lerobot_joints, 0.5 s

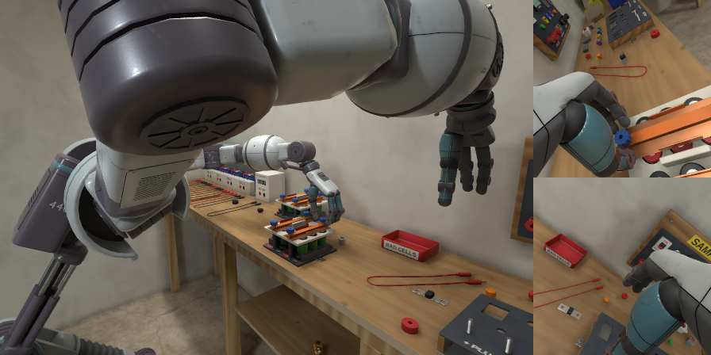R joints 59 118 -21 103 115 -54 2, 582 -636 312, 0 0 -100, 100 0 0, 119, tips 21 -14 152, 30 130 154, 6 130 155. L joints 123 19 -85 93 96 -59 -10, 697 -193 111, -1 2 -100, -12 99 2, 35, tips 21 -30 153, 33 -86 155, 9 -85 155. Torso joints 346. Base. Camera -54 -834 464, 60 77 -20, 78 -62 -3
{"right_j1.pos": 58.6, "right_j2.pos": 118.3, "right_j3.pos": -21.0, "right_j4.pos": 102.8, "right_j5.pos": 115.2, "right_j6.pos": -54.2, "right_j7.pos": 2.1, "right_grip.pos": 100, "right_thumb_x.pos": 21.3, "right_thumb_y.pos": -13.6, "right_thumb_z.pos": 151.9, "right_index_x.pos": 29.9, "right_index_y.pos": 129.6, "right_index_z.pos": 153.6, "right_middle_x.pos": 5.7, "right_middle_y.pos": 130.3, "right_middle_z.pos": 154.5, "left_j1.pos": 122.8, "left_j2.pos": 19.0, "left_j3.pos": -85.5, "left_j4.pos": 93.3, "left_j5.pos": 96.1, "left_j6.pos": -59.1, "left_j7.pos": -10.0, "left_grip.pos": 29, "left_thumb_x.pos": 21.0, "left_thumb_y.pos": -30.4, "left_thumb_z.pos": 153.3, "left_index_x.pos": 33.5, "left_index_y.pos": -85.8, "left_index_z.pos": 154.8, "left_middle_x.pos": 8.8, "left_middle_y.pos": -85.5, "left_middle_z.pos": 154.7, "t1.pos": 345.9, "forward.pos": 0.0, "left.pos": 0.0, "turn_left.pos": 0.0}

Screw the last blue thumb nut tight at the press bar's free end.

{"right_j1.pos": 58.6, "right_j2.pos": 118.4, "right_j3.pos": -21.0, "right_j4.pos": 102.8, "right_j5.pos": 115.2, "right_j6.pos": -54.2, "right_j7.pos": 2.0, "right_grip.pos": 100, "right_thumb_x.pos": 21.2, "right_thumb_y.pos": -13.5, "right_thumb_z.pos": 151.9, "right_index_x.pos": 30.0, "right_index_y.pos": 129.5, "right_index_z.pos": 153.6, "right_middle_x.pos": 5.7, "right_middle_y.pos": 130.2, "right_middle_z.pos": 154.5, "left_j1.pos": 121.0, "left_j2.pos": 19.3, "left_j3.pos": -83.3, "left_j4.pos": 103.5, "left_j5.pos": 66.5, "left_j6.pos": -67.5, "left_j7.pos": 40.7, "left_grip.pos": 28, "left_thumb_x.pos": 21.1, "left_thumb_y.pos": -31.9, "left_thumb_z.pos": 153.3, "left_index_x.pos": 33.5, "left_index_y.pos": -84.2, "left_index_z.pos": 154.8, "left_middle_x.pos": 8.8, "left_middle_y.pos": -83.9, "left_middle_z.pos": 154.7, "t1.pos": 345.2, "forward.pos": 0.0, "left.pos": 0.0, "turn_left.pos": 0.0}
